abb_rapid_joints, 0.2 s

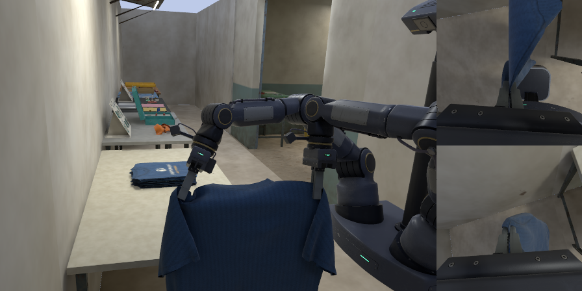R joints -25 59 -12 39 1 59 29, 717 21 358, 45 29 -85, -13 -91 -38, 3. L joints 8 38 70 101 128 -99 -115, 369 69 357, 9 22 -97, -14 -96 -23, 3. Torso joints 591. Base. Camera 839 832 706, -24 -94 -26, -97 24 4
T_ROB_R: MoveAbsJ [-25.3,58.9,-12.5,38.5,0.5,58.6,29.2], vmax, fine, tool0;
T_ROB_R: g_MoveTo 2.5;
T_ROB_L: MoveAbsJ [7.6,37.6,69.8,101.3,127.8,-99.1,-114.7], vmax, fine, tool0;
T_ROB_L: g_MoveTo 2.7;
Set_torso [591.0];
Set_base [0.0,0.0,0.0];

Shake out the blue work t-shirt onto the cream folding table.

T_ROB_R: MoveAbsJ [-22.1,58.0,-11.4,50.5,1.1,46.8,25.8], vmax, fine, tool0;
T_ROB_R: g_MoveTo 0.0;
T_ROB_L: MoveAbsJ [3.7,44.8,63.8,106.3,122.5,-92.4,-107.3], vmax, fine, tool0;
T_ROB_L: g_MoveTo 0.0;
Set_base [0.1,0.1,0.0];
